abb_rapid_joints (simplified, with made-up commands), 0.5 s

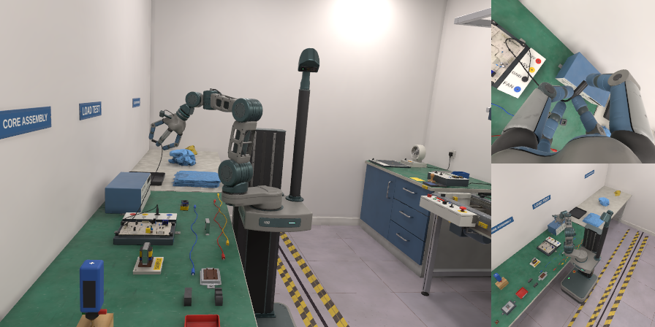R joints 68 70 -17 109 -29 50 76, -81 -491 369, -19 -59 -78, -98 14 14, 2, tips 0 -12 158, 44 0 158, 0 10 157, -33 0 157. Torso joints 575. Base. Camera 1614 -315 607, -97 13 -18, 12 99 6
MoveAbsJ [68.4,70.2,-17.2,109.3,-29.2,49.8,75.5], v10, fine, tool0;
g_MoveTo 2.2;
Set_thumb [0.0,-11.5,157.8];
Set_index [44.0,0.0,157.5];
Set_middle [0.0,9.7,156.8];
Set_ring [-32.6,0.0,157.4];
Set_torso [575.3];
Set_base [0.0,0.0,0.0];

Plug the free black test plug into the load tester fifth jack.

MoveAbsJ [68.2,70.2,-17.3,109.3,-29.1,49.8,75.5], v300, fine, tool0;
g_MoveTo 0.0;
Set_thumb [0.0,-4.7,154.6];
Set_index [43.0,0.0,157.9];
Set_middle [0.0,2.5,153.2];
Set_ring [-32.8,0.0,157.5];
Set_base [-132.0,-0.3,0.3];
